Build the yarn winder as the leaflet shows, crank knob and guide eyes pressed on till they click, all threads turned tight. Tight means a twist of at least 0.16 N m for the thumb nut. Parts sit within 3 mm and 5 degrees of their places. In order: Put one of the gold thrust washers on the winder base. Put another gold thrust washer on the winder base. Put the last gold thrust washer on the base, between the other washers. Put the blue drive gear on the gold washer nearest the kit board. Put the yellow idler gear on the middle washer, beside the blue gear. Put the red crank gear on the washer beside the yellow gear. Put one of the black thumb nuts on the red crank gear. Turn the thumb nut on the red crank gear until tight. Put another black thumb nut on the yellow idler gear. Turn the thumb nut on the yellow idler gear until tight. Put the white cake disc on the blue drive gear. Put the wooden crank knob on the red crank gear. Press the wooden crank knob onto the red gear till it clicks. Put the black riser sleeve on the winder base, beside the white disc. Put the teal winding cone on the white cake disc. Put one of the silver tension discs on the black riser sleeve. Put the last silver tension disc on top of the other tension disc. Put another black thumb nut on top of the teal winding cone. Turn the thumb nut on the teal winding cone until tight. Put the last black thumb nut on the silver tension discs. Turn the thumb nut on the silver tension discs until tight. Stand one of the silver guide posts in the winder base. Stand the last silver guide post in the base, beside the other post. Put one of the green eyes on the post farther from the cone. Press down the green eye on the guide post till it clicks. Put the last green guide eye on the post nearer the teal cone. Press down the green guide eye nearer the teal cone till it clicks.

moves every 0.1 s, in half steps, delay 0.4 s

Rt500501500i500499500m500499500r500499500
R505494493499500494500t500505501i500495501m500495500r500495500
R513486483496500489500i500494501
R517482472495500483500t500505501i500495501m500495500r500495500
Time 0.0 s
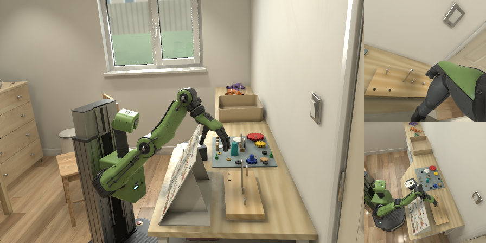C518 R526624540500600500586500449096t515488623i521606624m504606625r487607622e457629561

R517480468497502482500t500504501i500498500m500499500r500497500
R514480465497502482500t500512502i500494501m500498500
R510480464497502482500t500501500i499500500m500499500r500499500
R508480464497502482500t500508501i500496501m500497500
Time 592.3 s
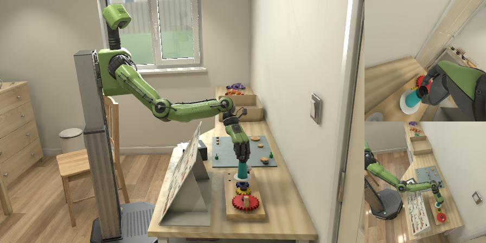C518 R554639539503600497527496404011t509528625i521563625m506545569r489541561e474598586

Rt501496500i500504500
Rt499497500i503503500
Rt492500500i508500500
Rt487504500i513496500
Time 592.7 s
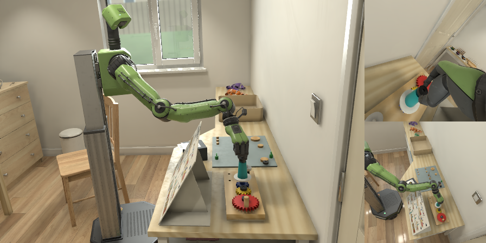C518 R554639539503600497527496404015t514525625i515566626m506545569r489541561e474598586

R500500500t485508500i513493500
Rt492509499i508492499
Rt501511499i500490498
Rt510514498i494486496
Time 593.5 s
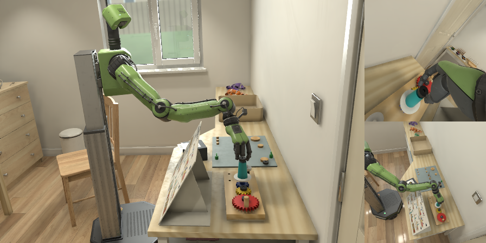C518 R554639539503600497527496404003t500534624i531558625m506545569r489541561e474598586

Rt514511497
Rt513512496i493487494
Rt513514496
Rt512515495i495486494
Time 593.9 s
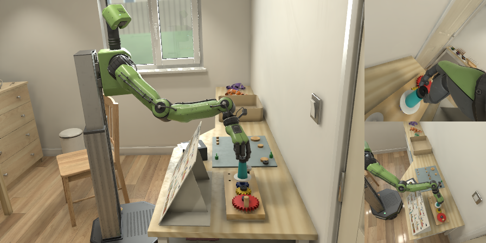C518 R554639539503600497527496404006t503532625i527560626m506545569r489541561e474598586

Ri496485495
Rt509517495
Rt501499500i497502500
Rt500496500i500504500
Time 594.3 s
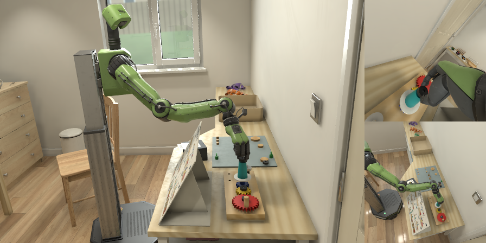C518 R554639539503600497527496404012t510528625i521563626m506545569r489541561e474598586

Rt498496500i501504500
Rt494498500i506502500
Rt488502500i511498500
Rt485506500i514494500
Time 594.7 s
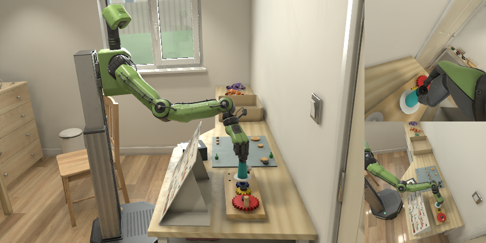C518 R554639539503600497527496404014t515526625i515565626m506545569r489541561e474598586

Rt489508499i511492499
Rt497510500i503491499
Rt506513499i495488497
Rt512515498i492486495
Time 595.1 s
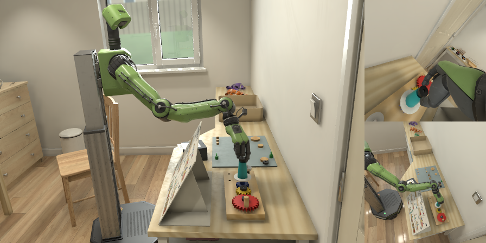C518 R554639540503600497527496404017t506524625i524567626m506545569r489541561e474598586

Rt513509499i493489496
Rt513508499
Ri493489496
Rt513510497
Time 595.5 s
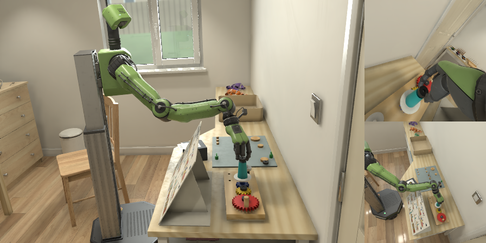C518 R554639540503600497527496404002t501534625i529558625m506545569r489541561e474598586

Rt513511497i493488495
Rt513513496
Rt512514495i494487494
Rt511516495
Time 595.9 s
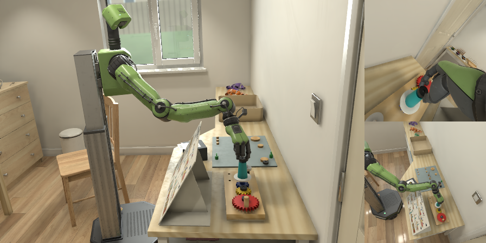C518 R554639539503600497527496404007t505531625i526560626m506545569r489541561e474598586

Rt510516495i497485495
Rt503500500i497501500
Rt501497500i498504500
Rt500496499i499505499
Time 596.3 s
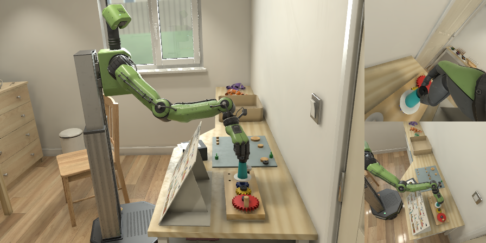C518 R554639539503600497527496404012t512527625i518563625m506545569r489541561e474598586

Rt497497499i503503499
Rt491500500i509500500
Rt486505500i514495500
Rt486508500i513493500
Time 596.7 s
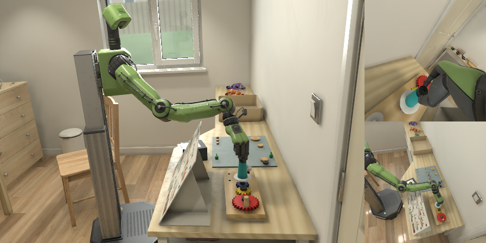C518 R554639539503600497527496404016t515525625i515566625m506545569r489541561e474598586

Rt493509500i506492500
Rt503511500i498489499
Rt511514498i493486496
Rt512514498i492485495
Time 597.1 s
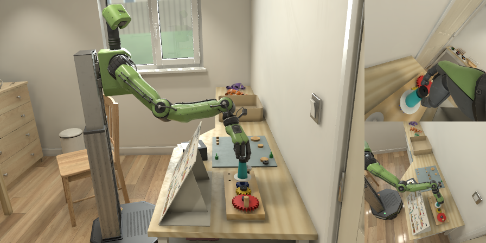C518 R554639539503600497527496404015t503525625i527565625m506545569r489541561e474598586

Rt513509499i494489496
Ri493489496
Rt513509498i493489495
Rt514511497i493488495
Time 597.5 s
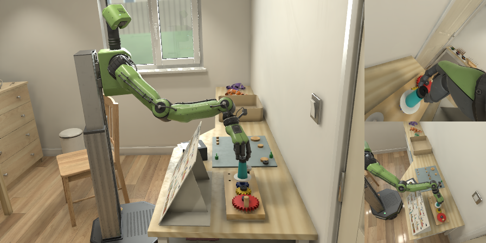C518 R554639539503600497527496404003t501534624i529558625m506545569r489541561e474598586

Rt514512496i494488494
Ri494487494
Rt513515495i495486494
Ri496485495
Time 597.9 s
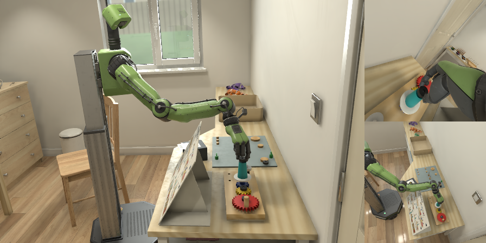C518 R554639539503600497527496404008t505530625i525561626m506545569r489541561e474598586

Ri498485495
Rt503499500i497502500
Rt501496500i499505500
Rt499497500i501504500
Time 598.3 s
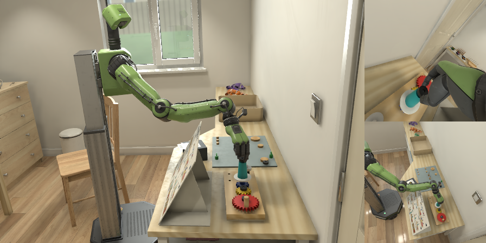C518 R554639539503600497527496404012t511527625i519563625m506545569r489541561e474598586

Rt494499500i507501500
Rt487503500i512497500
Rt485507500i514494500
Rt490508499i509492499
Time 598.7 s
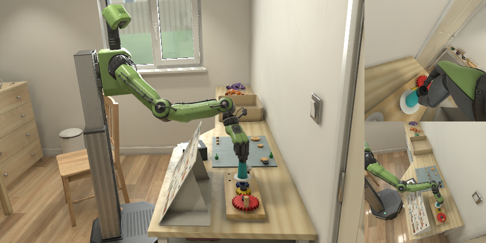C518 R554639539503600497527496404017t514524625i515567625m506545569r489541561e474598586

Rt500510499i502491498
Rt508513499i494487497
Rt512515498i492485495
Rt513510499i493488496
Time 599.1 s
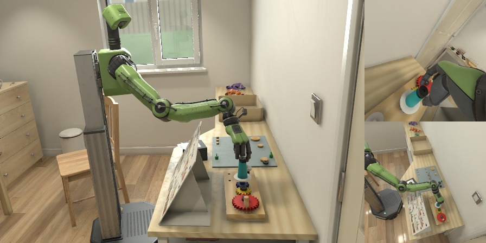C518 R554639539503600497527496404012t500527625i529564626m506545569r489541561e474598586

hold
Rt513510498i493488495
Rt513511497i493488495
Rt514512497i493488495
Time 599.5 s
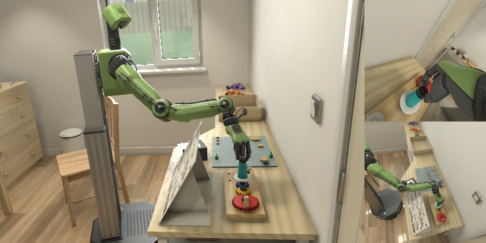C518 R554639539503600497527496404004t501533625i529559625m506545569r489541561e474598586

Rt514513496i493487494
Rt514514495i494486494
Rt513516495i496485494
Ri498485495
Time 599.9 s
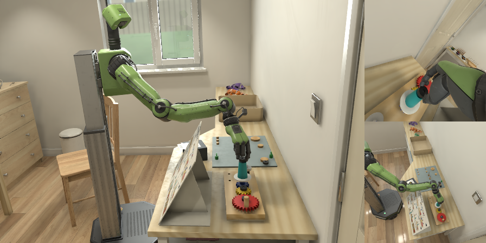C518 R554639539503600497527496404008t504530625i525561626m506545569r489541561e474598586

Rt503500500i498501500
Rt501497500i499504500
R501500502t500496500i501504500
Rt496498499i505502499
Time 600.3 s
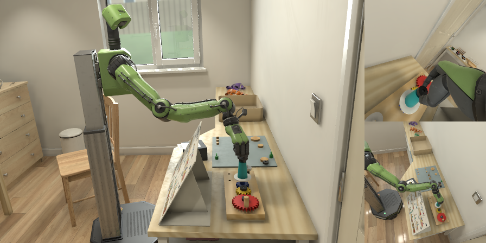C518 R553639539503600497527496404013t514526625i516564625m506545569r489541561e474598586

Rt489501500i510499500
Rt485506500i513495500
Rt487508500i512493500
Rt495509499i505491499
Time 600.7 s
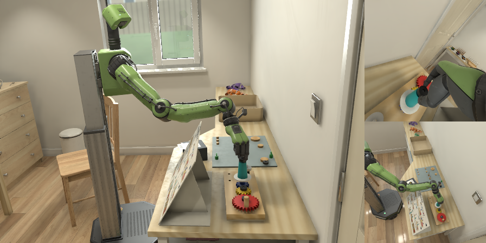C518 R554639539503600497527496404018t515523625i516568625m506545569r489541561e474598586

Rt505512499i497488498
Rt511515498i492485496
Rt513510499i492488496
Rt513509500
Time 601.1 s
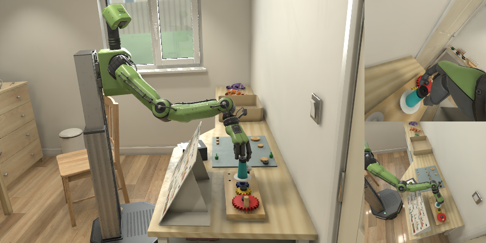C518 R554639540503600497527496404008t498530625i531561625m506545569r489541561e474598586

Rt513509499
Rt513511498i494488495
Rt512512496i493487494
Rt512513496i493487494
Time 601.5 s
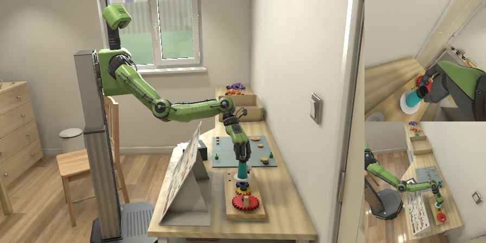C518 R554639540503600497527496404005t502533625i528559626m506545569r489541561e474598586

Rt512514495i494486494
Rt511515495i495485494
Rt510516495i497485495
Rt502500500i497500500
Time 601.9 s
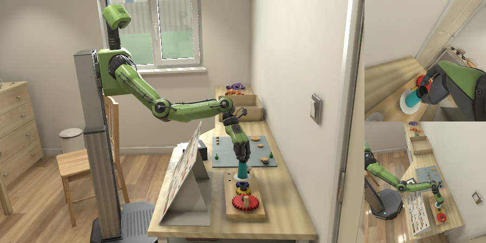C518 R554639539503600497527496404010t507529625i524562626m506545569r489541561e474598586

Rt500498500i500503500
Rt499496500i500505500
Rt498497499i503503499
Rt492499500i508500500
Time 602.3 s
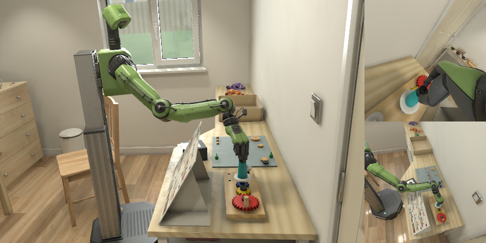C518 R554640539503600497527496404012t516527625i515564625m506545569r489541561e474598586

Rt486504500i513496500
Rt485507500i513493500
Rt492509499i508492499
Rt502511499i500490498
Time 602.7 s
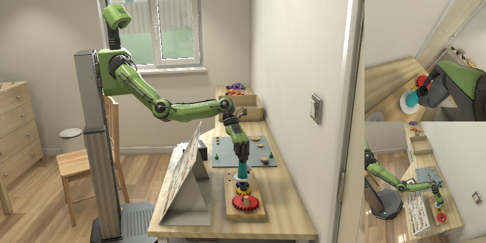C518 R554640540503600497527496404018t514523625i517568625m506545569r489541561e474598586

Rt509514499i493487497
Rt511514498i491486495
Rt512509499i493489496
Rt513508499
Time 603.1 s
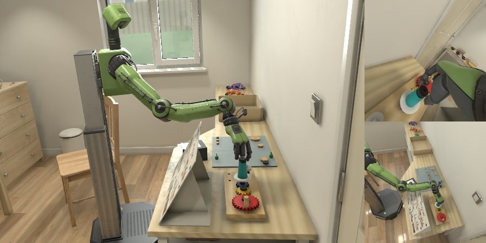C518 R554640540503600497527496404005t500532624i531559625m506545569r489541561e474598586

Rt513509498i494489495
Rt513510497
Rt513512496i493488494
Rt512513496i494487495
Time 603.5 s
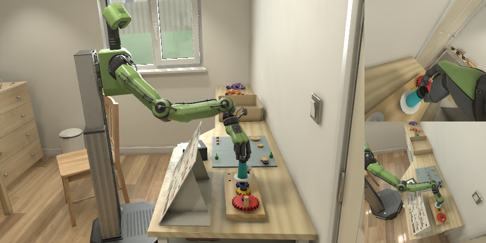C518 R554639539503600497527496404005t503532625i527559625m506545569r489541561e474598586

Rt512514496i495486495
Rt511516495i497486495
hold
Rt502499500i498502500
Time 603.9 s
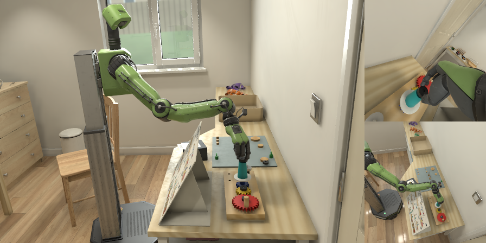C518 R554640539503600497527496404010t508529625i522562625m506545569r489541561e474598586

Rt500496500i498505500
Rt499496500i500504500
Rt494498500i505502500
Rt488502500i511498500
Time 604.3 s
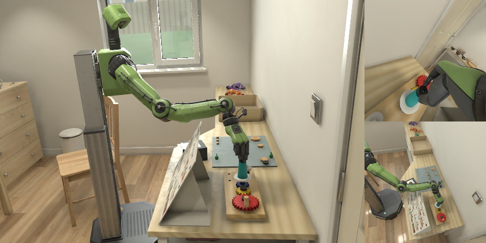C518 R554640539503600497527496404013t515526625i516564625m506545569r489541561e474598586

Rt485506500i514494500
Rt489508499i511492499
Rt497510499i503491499
Rt507513499i496488497
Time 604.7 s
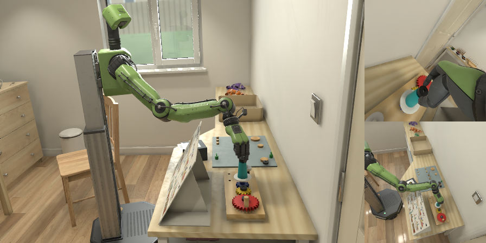C518 R554640539503600497527496404019t511523625i519568625m506545569r489541561e474598586

Rt511515499i492486496
Rt513509499i493488496
hold
Rt513509498i493488495
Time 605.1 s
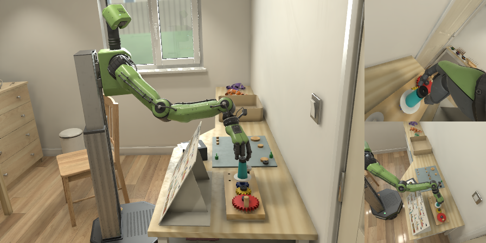C518 R554639539503600497527496404005t500532624i531559625m506545569r489541561e474598586

Rt513510498
Rt513511497i492488495
Rt513513496
Rt514514495i494487494
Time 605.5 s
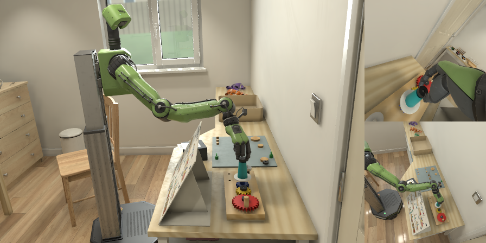C518 R554639539503600497527496404005t503532625i529559625m506545569r489541561e474598586

Ri496486494
Rt511517495
Rt504500500i497501500
Rt502497500i498503500
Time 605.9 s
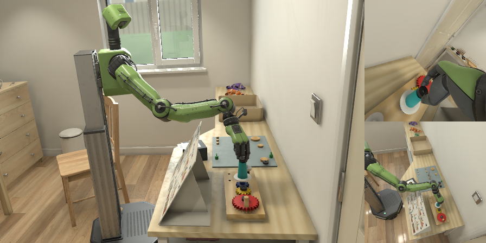C518 R554639539503600497527496404011t509528625i521563626m506545569r489541561e474598586

Rt501496500i499504500
Rt497498499i503502499
Rt491501500i509500500
Rt486505500i514496500
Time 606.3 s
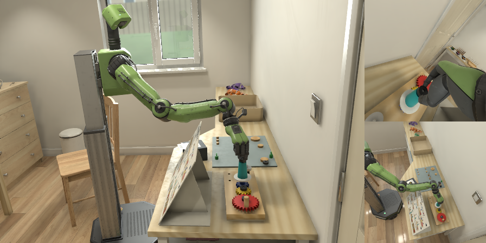C518 R554640539503600497527496404015t514525625i516565626m506545569r489541561e474598586

Rt486508500i513493500
Rt493509499i506492499
Rt503511499i498489498
Rt511514498i493486496
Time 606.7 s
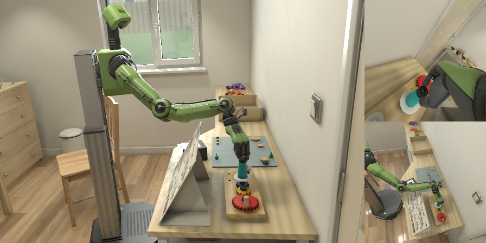C518 R554639540503600497527496404017t506524625i524567625m506545569r489541561e474598586

Rt512514498i492485495
Rt513509499i493488496
hold
Rt512509499
